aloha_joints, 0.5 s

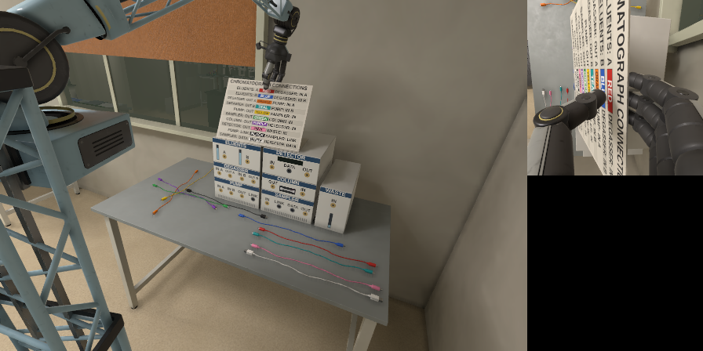R joints 31 59 15 46 3 73 -9, 921 -319 612, 15 23 -96, 96 -27 8, 23, tips 0 -26 175, 30 23 179, 0 21 178, -30 19 177. Torso joints 895. Base. Camera -340 -492 774, 88 13 -45, 16 -99 4
[0.533, 1.035, 0.256, 0.811, 0.056, 1.266, -0.158, 0.15, 0.000, -0.026, 0.175, 0.030, 0.023, 0.179, 0.000, 0.021, 0.178, -0.030, 0.019, 0.177, 0.895, 0.000, 0.000, 0.000]

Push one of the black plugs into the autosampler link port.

[0.592, 0.857, 0.294, 1.014, 0.055, 1.249, -0.155, 0.33, 0.000, -0.038, 0.176, 0.030, 0.035, 0.177, 0.000, 0.035, 0.178, -0.030, 0.034, 0.178, 0.896, 0.000, 0.000, 0.000]
